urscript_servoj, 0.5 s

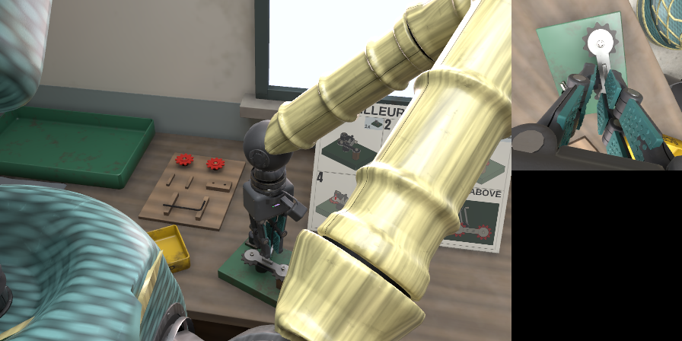R joints 129 30 31 128 -79 -43 37, 568 -156 120, 0 0 -100, -61 80 0, 14. Torso joints 663. Camera -182 -251 897, 77 12 -62, 15 -99 -1
servoj([2.2587, 0.5234, 0.5373, 2.2261, -1.3757, -0.7515, 0.6496])
rq_move(223)
set_torso([0.663])

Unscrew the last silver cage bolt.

servoj([2.3016, 0.3943, 0.4565, 2.2042, -1.2727, -0.6222, 1.6586])
set_torso([0.664])
